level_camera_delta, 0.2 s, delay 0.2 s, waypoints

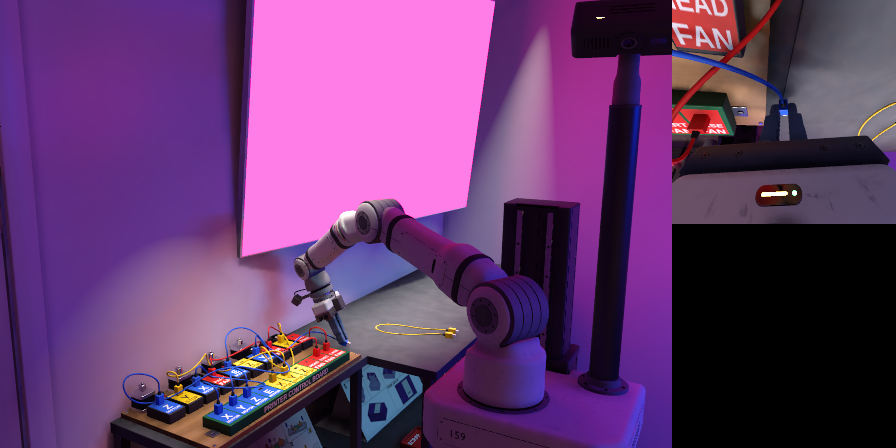R 17 616 1640, 41 91 -12, 33 -2 95, 11. Base. Camera 654, 0 18 98, 100 0 0

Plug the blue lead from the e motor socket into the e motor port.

R512440461503490518489 B500500500
